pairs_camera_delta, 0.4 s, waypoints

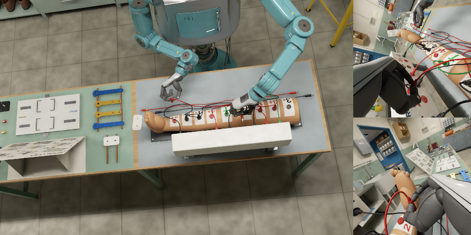R -24 -73 1745, 11 99 8, -99 10 9, 1, tips 17 35 106, 18 57 108, 7 45 65. L 278 -6 1599, 15 65 74, 99 -11 -10, 1, tips 18 -35 106, 18 -57 107, 6 -44 66. Base. Camera 1808, -13 -31 -94

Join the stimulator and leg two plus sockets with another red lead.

R: position x=+10 y=+41 z=+6 rotation rx=+0.0 ry=+0.3 rz=-0.7 grip=-1 thumb thumb_x=+0 thumb_y=+2 thumb_z=-1 index index_x=+0 index_y=-3 index_z=-1 middle middle_x=+0 middle_y=+0 middle_z=-1 | L: position x=+7 y=+16 z=+34 rotation rx=-0.1 ry=-0.1 rz=+0.0 grip=-1 thumb thumb_x=+0 thumb_y=-3 thumb_z=-1 index index_x=+0 index_y=+3 index_z=-2 middle middle_x=+0 middle_y=+0 middle_z=-1 | base forward=+0 left=+0 turn_left=+0.0
